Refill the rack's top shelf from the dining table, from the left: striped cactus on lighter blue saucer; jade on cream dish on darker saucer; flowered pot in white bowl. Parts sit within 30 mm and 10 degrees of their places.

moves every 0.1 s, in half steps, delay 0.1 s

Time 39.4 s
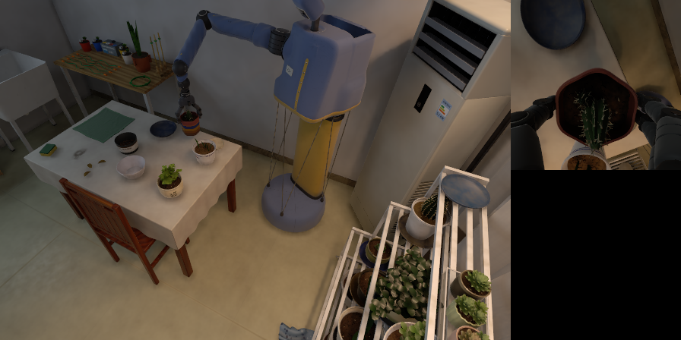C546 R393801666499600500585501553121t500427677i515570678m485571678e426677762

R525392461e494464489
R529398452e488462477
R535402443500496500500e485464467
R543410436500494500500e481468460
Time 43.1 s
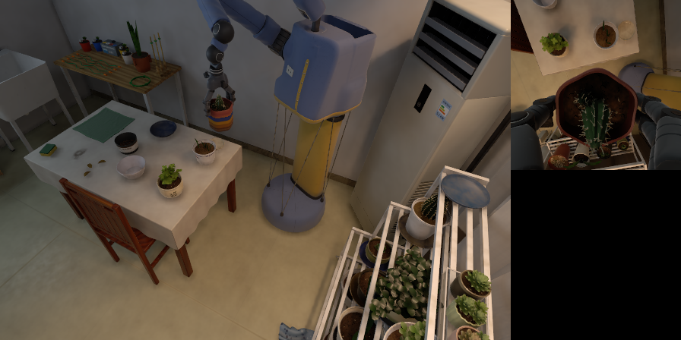C546 R459708559500600500570500571121t500427677i515570678m485571678e434595665

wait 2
B500500501
B501499504
B503499510
B505498516
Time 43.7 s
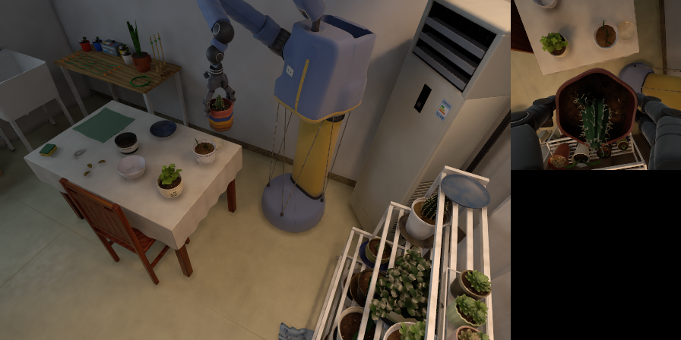C546 R459708559500600500570500572121t500427677i515570678m485571678e434595664

R504492497 B507498522
B509497528
B510496534
B512496539
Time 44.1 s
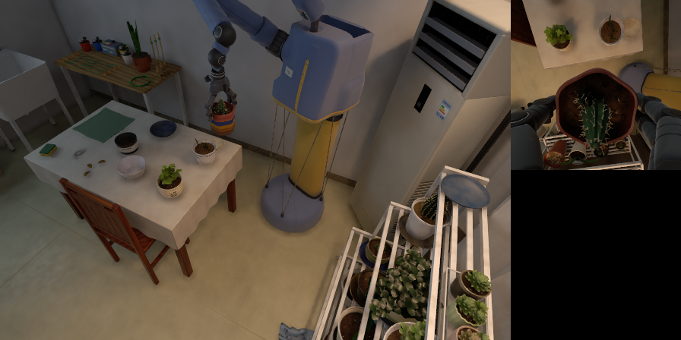C546 R463709549500600500565500576121t500427677i515570678m485571678e431595653

B514496544
B515495549
B516495554
R504492501 B518494558
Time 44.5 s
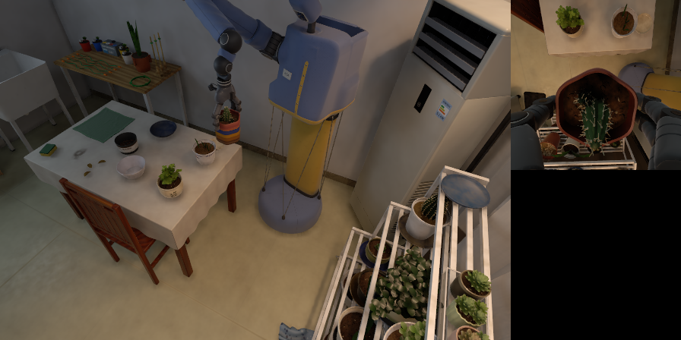C546 R471708531500600500555500584121t500427677i515570678m485571678e426595630

B519494563
B520494567
B522493570
B523493574
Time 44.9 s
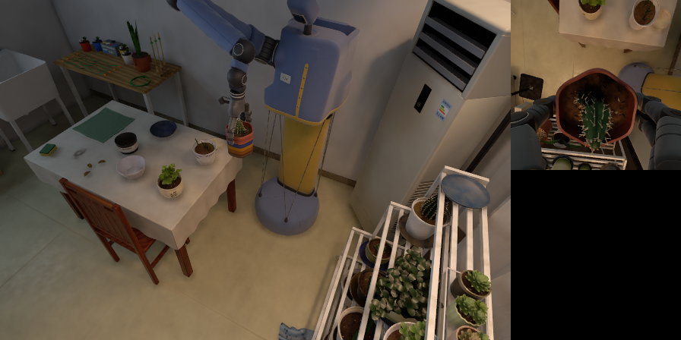C546 R487709508500600500538500592121t500427677i515570678m485571678e425595596

B524493577
B524493579
B525492581
B526492583
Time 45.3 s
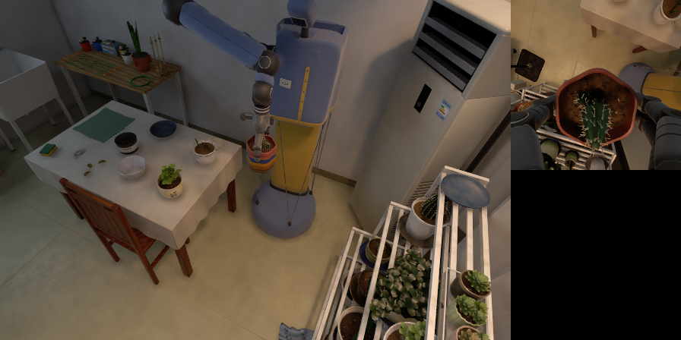C546 R512709484500600500516500599121t500427677i515570678m485571678e432595555

B526492585
B526493586
B527493586
B527492587
